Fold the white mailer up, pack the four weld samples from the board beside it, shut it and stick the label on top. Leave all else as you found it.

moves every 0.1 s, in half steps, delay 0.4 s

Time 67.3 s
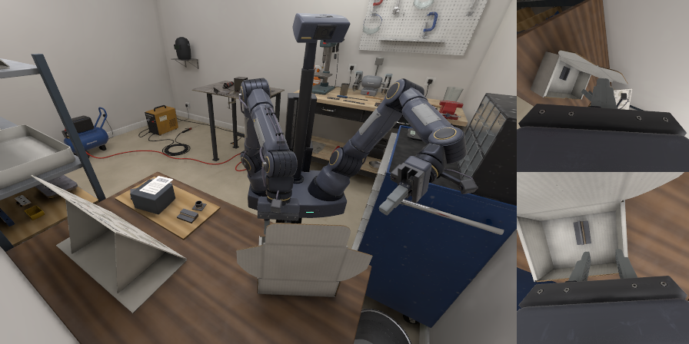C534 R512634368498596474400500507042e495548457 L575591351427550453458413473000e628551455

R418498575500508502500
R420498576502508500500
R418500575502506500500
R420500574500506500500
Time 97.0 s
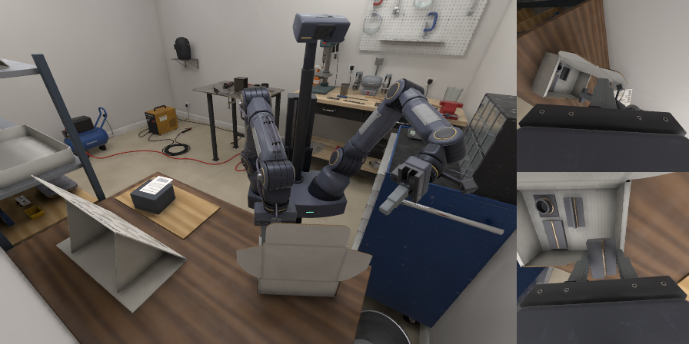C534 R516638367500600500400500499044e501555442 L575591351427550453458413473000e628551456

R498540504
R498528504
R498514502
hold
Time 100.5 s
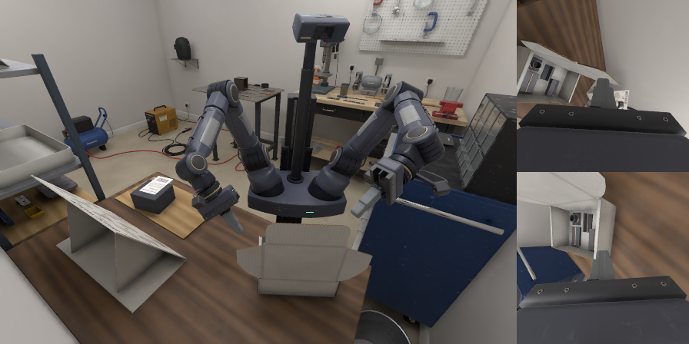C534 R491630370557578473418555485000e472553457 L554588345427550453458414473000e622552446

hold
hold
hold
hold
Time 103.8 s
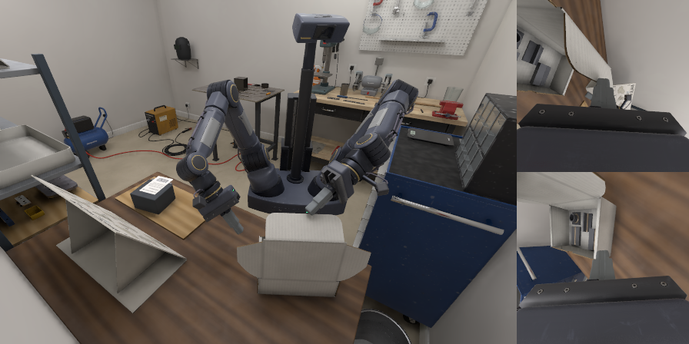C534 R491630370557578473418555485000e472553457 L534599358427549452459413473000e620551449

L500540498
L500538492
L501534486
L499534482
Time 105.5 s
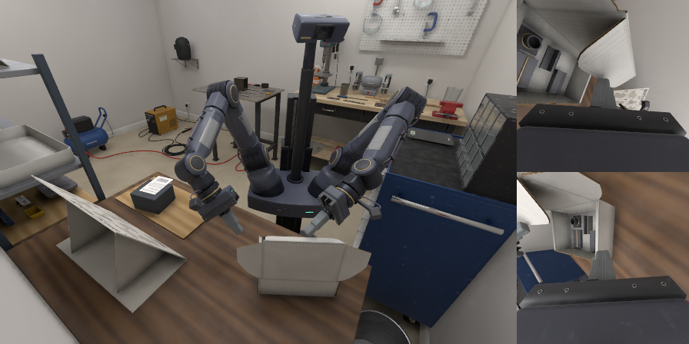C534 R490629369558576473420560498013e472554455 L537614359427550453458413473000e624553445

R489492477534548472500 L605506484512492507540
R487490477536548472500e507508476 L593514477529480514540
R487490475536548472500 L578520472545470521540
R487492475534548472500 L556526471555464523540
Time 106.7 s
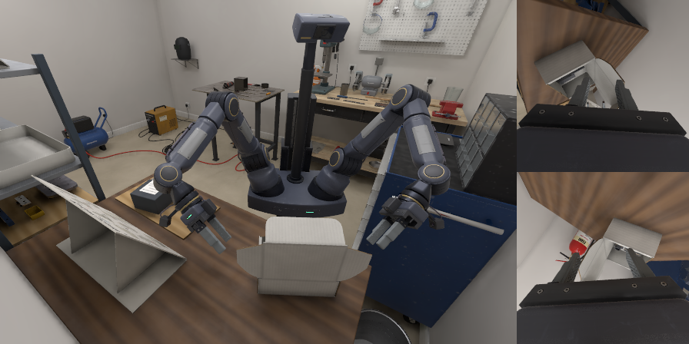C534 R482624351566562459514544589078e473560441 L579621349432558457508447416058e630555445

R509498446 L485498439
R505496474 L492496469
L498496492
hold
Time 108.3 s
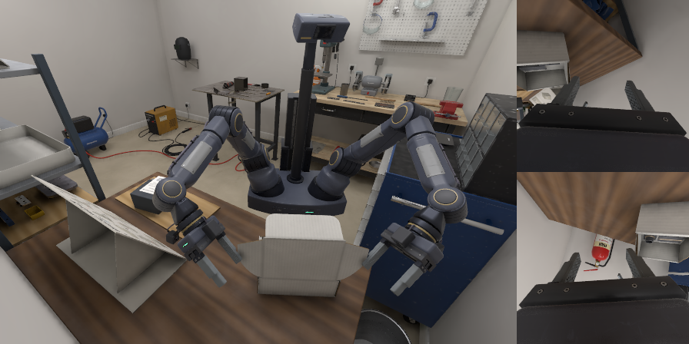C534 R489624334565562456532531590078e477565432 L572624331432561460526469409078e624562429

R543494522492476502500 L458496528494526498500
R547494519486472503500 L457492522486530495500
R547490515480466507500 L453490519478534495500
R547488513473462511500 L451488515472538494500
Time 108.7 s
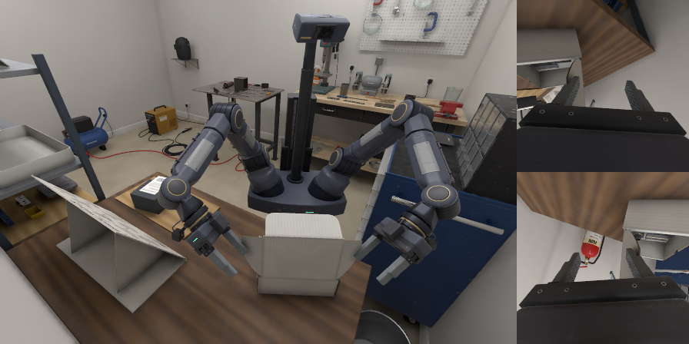C534 R494623339570562463521531593078e477565432 L568624337428561467516468407078e624561429

R545488511471460510500 L453488513468540492500
R530492506480474505500 L471492508478526495500
R512496503492490502500
L498496502
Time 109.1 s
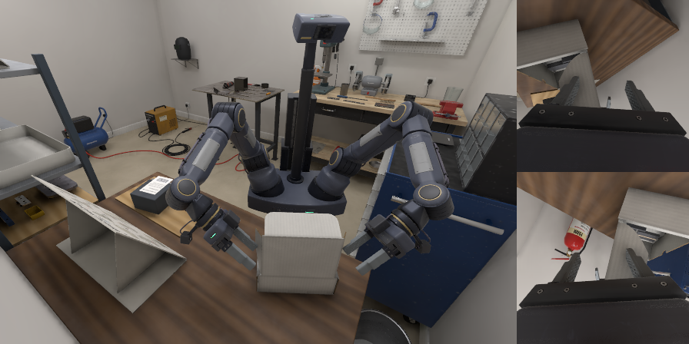C534 R504622343574561473497543590078e480564432 L558622342424561478491457410079e622563427

hold
R502498506498500500482 L498496506498500502481
R502494530490492501500 L494494530490508499500
R503492556482486505472 L493490558482514497471
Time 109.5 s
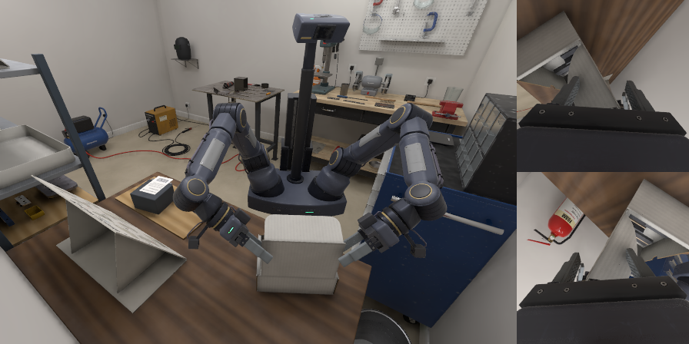C534 R509621344576561478481553583078e480564432 L553621343423562483476447419079e621563425

R502496566484488503500 L496494566484512497500
R501506558494496502500 L501504558
R499518550 L503518552
R501524552500498500500 L503528552500500500500
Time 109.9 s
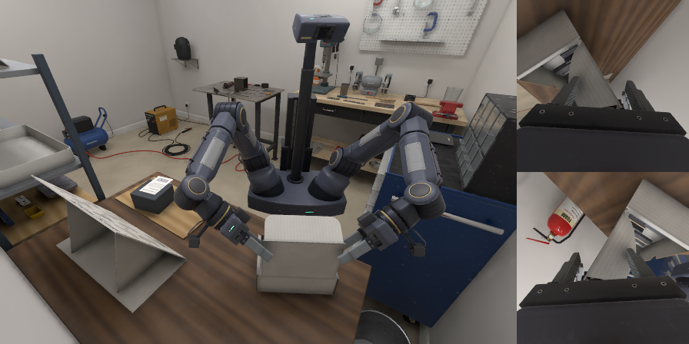C534 R509620348576561478477556579078e479561437 L553620347423561483473444422075e623561430

R501532552 L503532550498502500500
R497530546498498502460 L503534548496504498516
R476512535498500502460 L509534545488510497500
R454492529496502502463 L516534543482514495500
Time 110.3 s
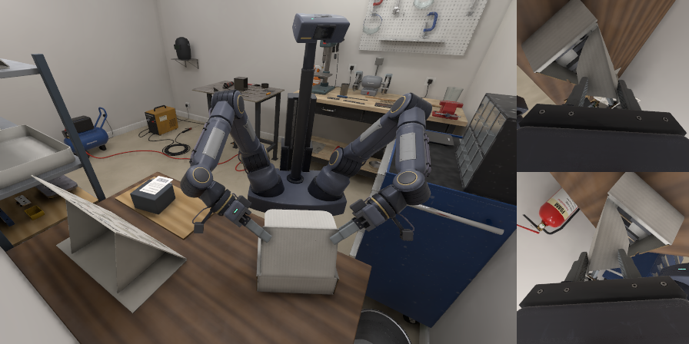C534 R509622360576561477474560576050e477556445 L553622359423561482470440426050e626557438

R462480540488508505500 L512522527486510497500
R485478557477516511500 L503506512
R510478569469522514500
R530480570467522514500
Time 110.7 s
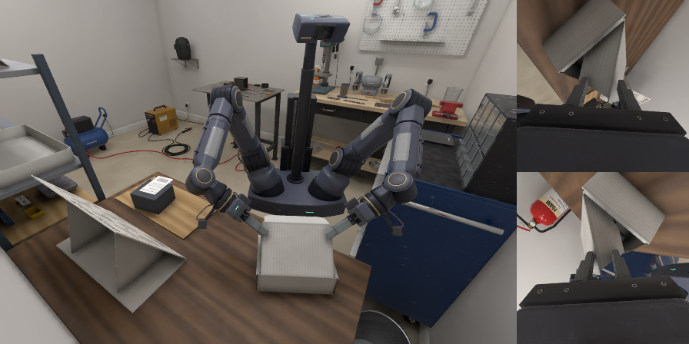C534 R506627368576561477473561574017e474555451 L554630368423561482465436432058e629556442

R556492545477514509500
R573504516490508505500
R570508498
R554506497
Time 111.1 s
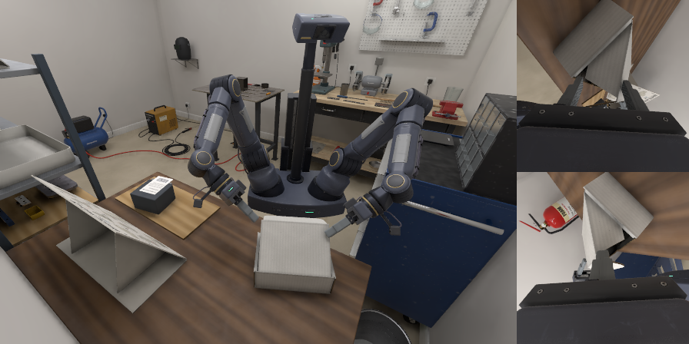C534 R504623380567560457477572566000e472549477 L555632370423561482463433435066e629556442

R528502500
hold
R500498502498500500500
hold
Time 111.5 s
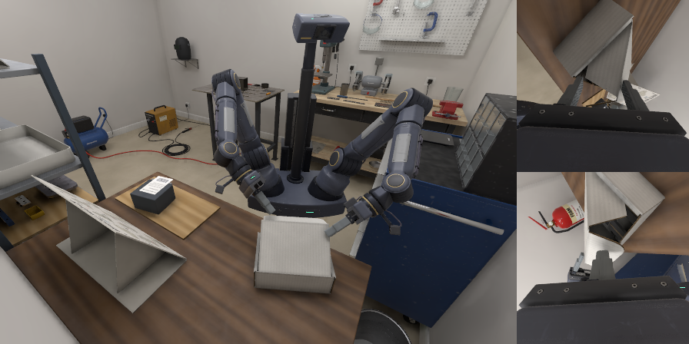C534 R517623383563559449478576561000e472549480 L555632370423561482463433436066e629556442

hold
hold
hold
hold
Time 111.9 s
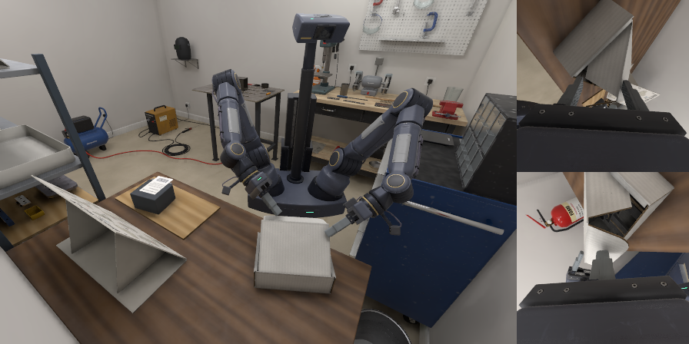C534 R520624383563559449478576561000e472549480 L555632370423561482463433435066e629556442

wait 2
R508506500500504500500 L498502504500506498500
R514514501500508500500 L496502506500510498500
R516522497
R513528491500502500500
R505532488
R499530490
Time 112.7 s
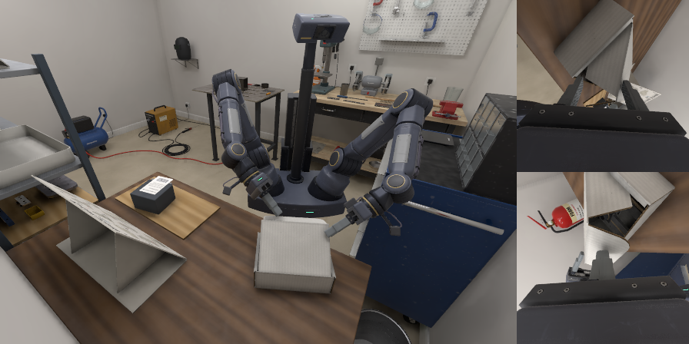C534 R521624383562559448479576561000e472549479 L555632371422561484461434436066e629556442

R497526488
R497520484 L500500502
R497522490 L499506512498502500500
R498528500 L499514522496502500500
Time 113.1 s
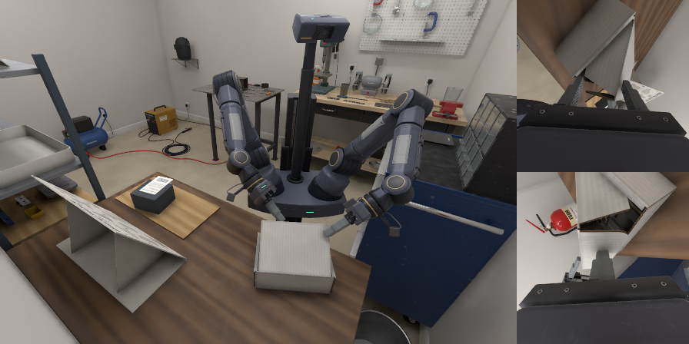C534 R522631380561559447480576562000e474549473 L555632371422561486459434437066e629557441

R498534504 L499518526496502500500
R500530506 L499520526496504500500
R500520508 L499522524
R501506512 L499524522
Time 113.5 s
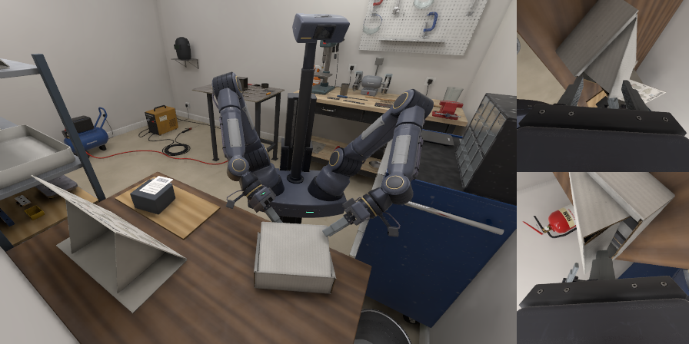C534 R522636379561559447480576562000e474550467 L554634373422561485459433438066e629557442

R501496524 L499532522
R504496538 L499540520
R503494544 L499542516
R503496544 L499538510
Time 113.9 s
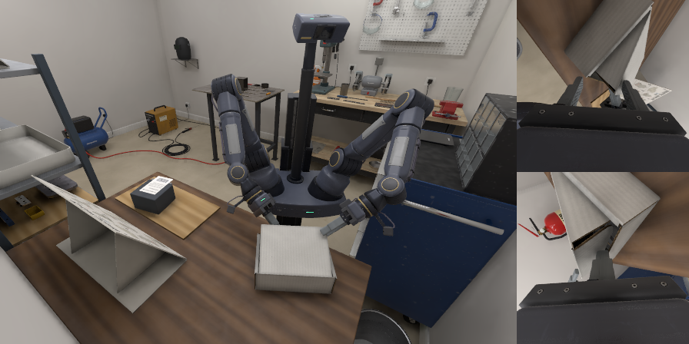C534 R522641380561559446480576562000e474550465 L554638377422561485458432440067e631557442

R502498528 L500530506
L500522504
L500512502
hold
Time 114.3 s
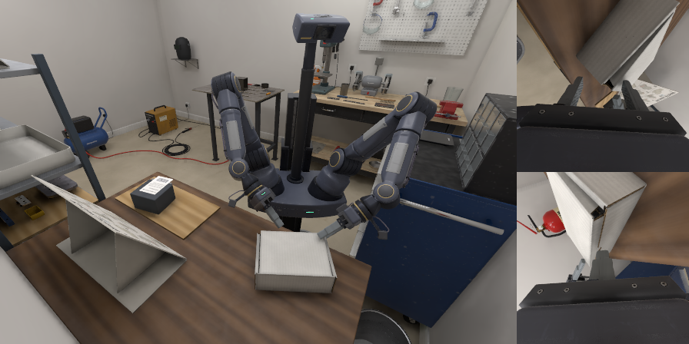C534 R523640388561559446480576561000e472549473 L554646380422561485458432440066e632559438

hold
R477498515496502500526 L506484504
R454498527492506500500 L512462505502500498473
R429496542490508499500 L514440503498502494500
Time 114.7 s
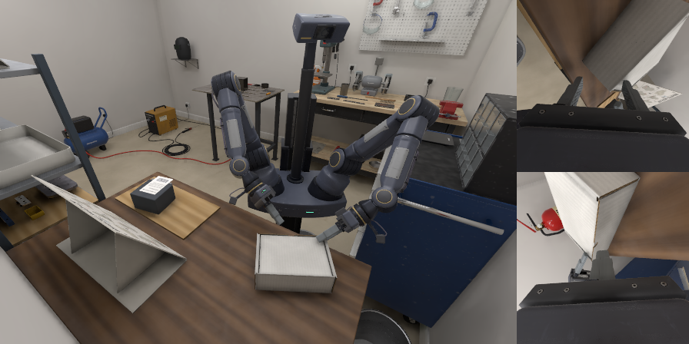C534 R523640389561559446480576562000e472549473 L554649380422560485458431441067e633561437

R413496551488510499500 L512434495497508486500
R405496557486510501500 L503446478494522472500
R405496555486510501500 L492468461490532457500
R403496555486510501500 L485484451489538449500
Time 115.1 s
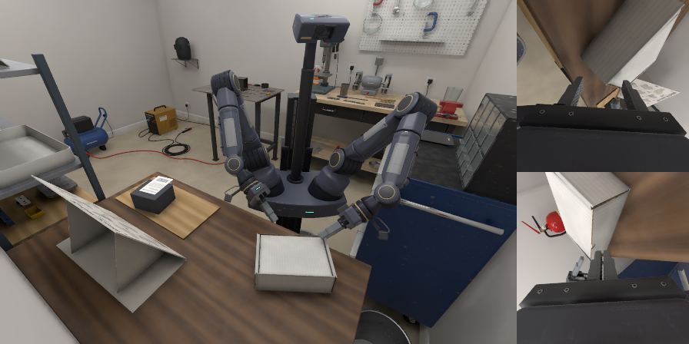C534 R517640393559557443482579559010e471549477 L556644380422561486457432440066e632559440

R405496555486510499500 L483488449487538447500
R407494557486510499500 L483490449487540445500
R405494557486510501500 L483488449485540445500
R405494557486510501500 L483490449485540445500
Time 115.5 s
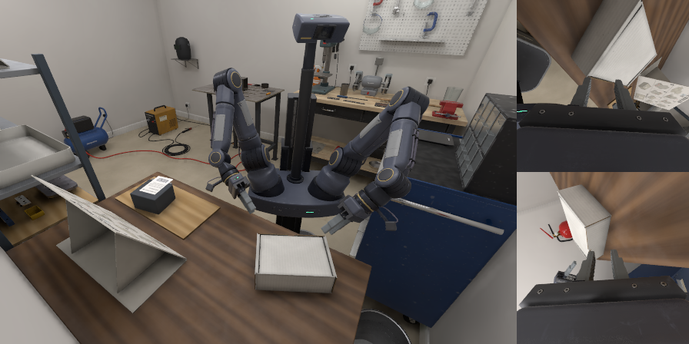C534 R494639406554549432487585551026e473549494 L555634373441580496429445456040e623556439

R407492557488510499500 L483490451487538447500
R409492557488510499500 L486492461490532457500
R407492559486510501500 L491494473492524469500
R409492559486510501500 L497496488495512484500
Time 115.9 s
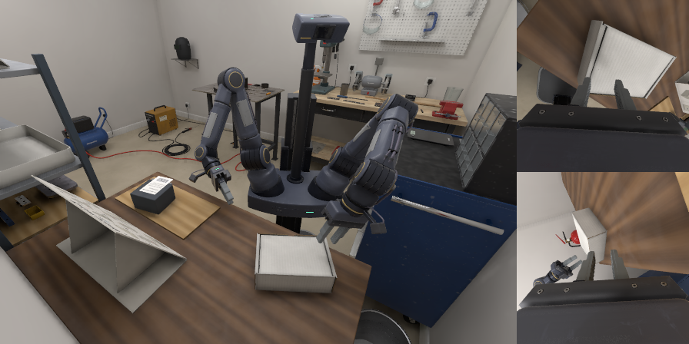C534 R474638417548541423491590543026e475549495 L552632362476597500404477485040e607559427

R406490561488510501500e444522399
R407490559488508499500e430538398 L502500500
R411490557486508499500e423550417
R408492561486510499500e418554457
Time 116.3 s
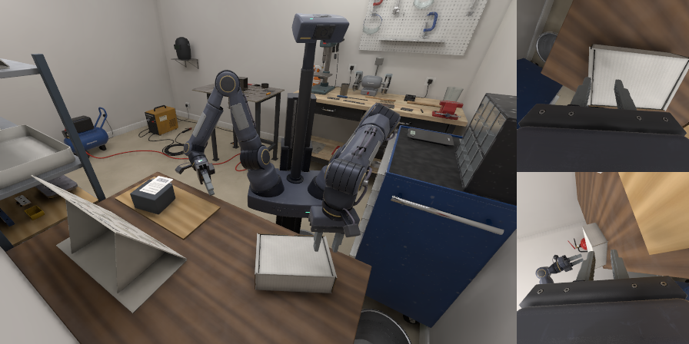C534 R454636429542534416494594534026e470550484 L549630355500600496400500503040e594563421

R410490561486510501500e426548496
R414490559486508499500e433544520
R419490555488508499500e445536545
R423490554488508499500e458526570
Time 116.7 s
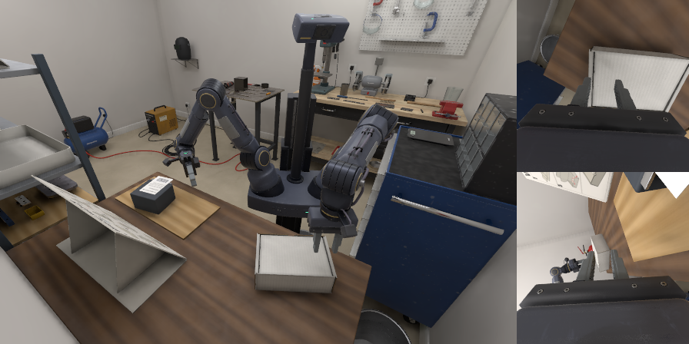C534 R434634441536526410496596526026e455558468 L549631355500600496400500503040e594563421

R425488554488510501500e467524582
R421490558488510499500e471528588
R414492561488510499500e471536594
R423502554490510501500e473542587
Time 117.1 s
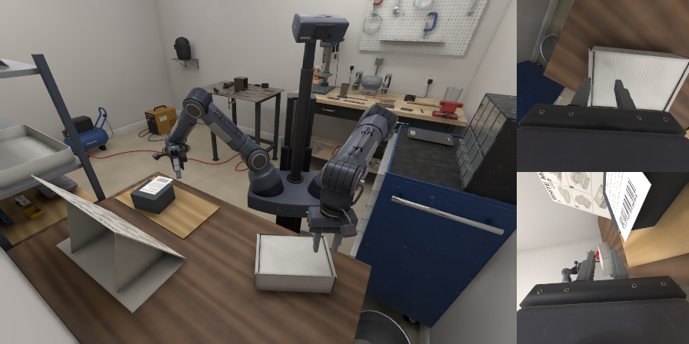C534 R416632453531517407498598518026e443566477 L549630355500600496400500503040e594563421

R442518537492508502500e476544569
R465536516494506500500e479542549
R486548497e482534531
R501542490
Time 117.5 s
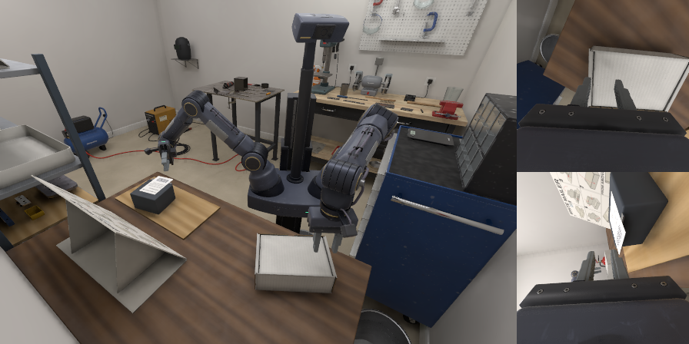C534 R399631465525510404498600509026e437573496 L549630355500600496400500503040e594563421

R504522492
hold
hold
hold
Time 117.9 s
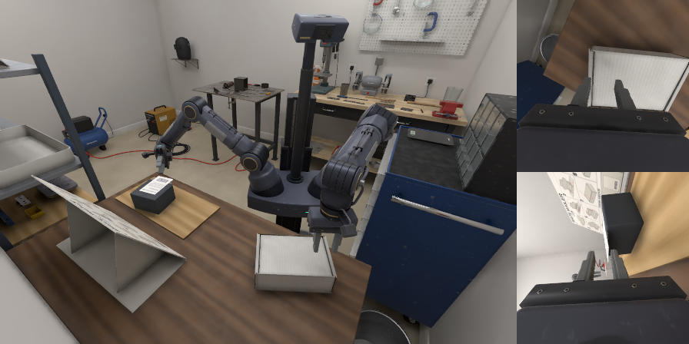C534 R394640465523507403499600507026e433580503 L549630355500600496400500503040e594563421

hold
hold
R504498502
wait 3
R509498488
R513498475
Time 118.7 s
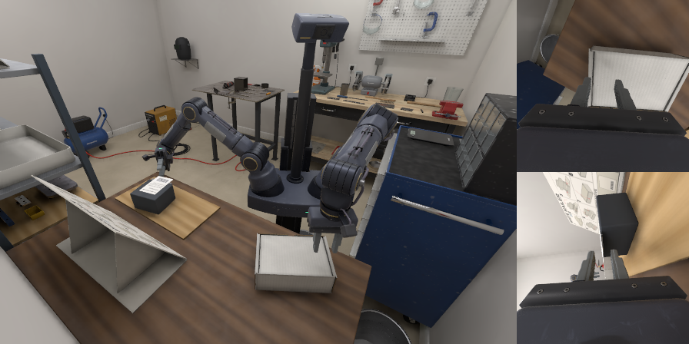C534 R395640465522507403499600507026e433581503 L549631355500600496400500503040e594563421

R516498467
R514500467
R512498469
R510498473
R507498484
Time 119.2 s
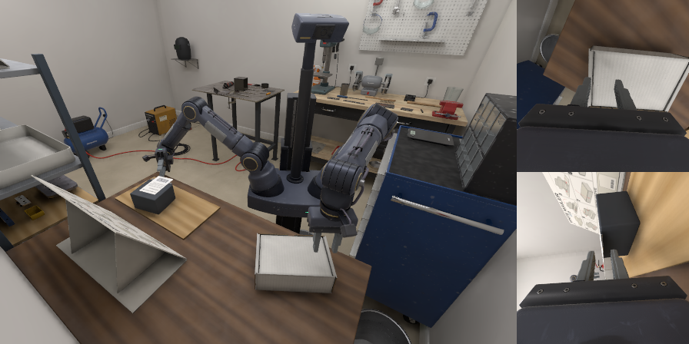C534 R396640461522507403499600507026e434579501 L549631355500600496400500503040e594563421

hold
hold
R502498502500500500474
hold
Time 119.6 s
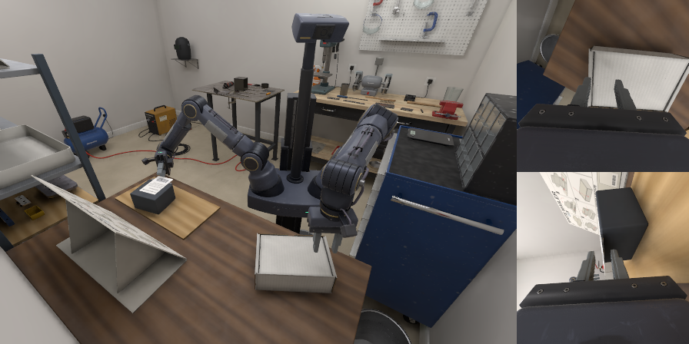C534 R398641455522507403499600507026e434577499 L549631355500600496400500503040e594563421

hold
hold
hold
hold
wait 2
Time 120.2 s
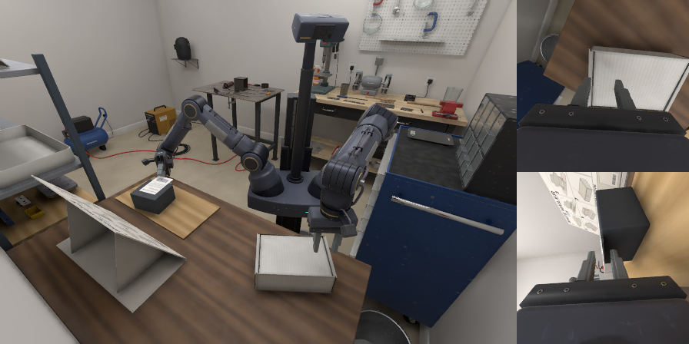C534 R398641455522507403499600507011e435577499 L549631355500600496400500503040e594563421

R502478502
R502456502
R502436502
R508432500
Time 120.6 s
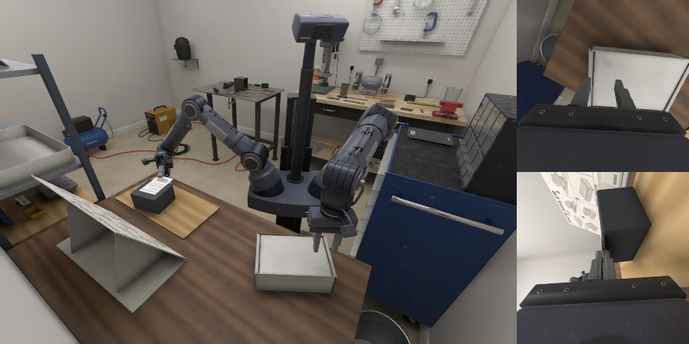C534 R398640455523506403499600506000e435577499 L549631355500600496400500503040e594563421

R527444486500498500500
R550462467500496500500
R571480450502494500500
R588490441504494500500
